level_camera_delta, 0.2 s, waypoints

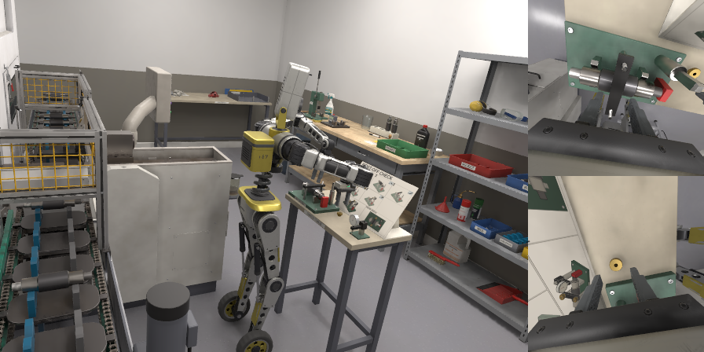R 516 785 1959, -1 100 -1, -89 -1 -45, 50. L 383 719 2116, -18 98 -9, 45 0 -89, 45. Base. Camera 862, 4 33 94, 99 -12 0

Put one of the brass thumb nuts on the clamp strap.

R500500500 L501456501500497500506 B500500500
